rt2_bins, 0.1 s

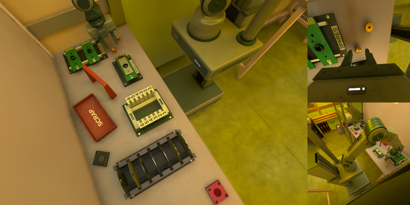R 495 -144 899, -13 5 -99, -99 9 14, 40. Base. Camera 546 428 1440, -15 -35 -93, -88 47 -4

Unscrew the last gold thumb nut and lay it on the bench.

0 128 128 128 142 136 160 163 128 128 128
